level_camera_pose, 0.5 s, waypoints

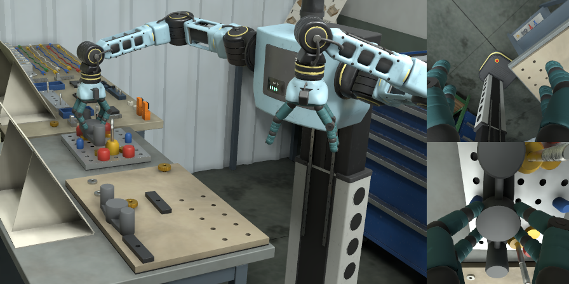R -345 729 2103, 1 100 0, 88 -1 47, 34, tips 21 -23 130, 19 27 131, -19 27 131, -19 -26 131. L 210 496 1386, 0 100 0, -97 0 23, 112, tips 19 66 131, 19 -66 131, -19 -66 131, -19 66 131. Base. Camera 831, 2 35 94, 100 -5 0
R414682776501600500588499547034t500500500i500500500m500500500r500500500 L552624597500600500403500523112t500500500i500500500m500500500r500500500 B500500500

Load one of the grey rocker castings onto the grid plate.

R414686776500600500588500547019t498527488i500456475m500455474r500544474 L553624596500600500403500523112
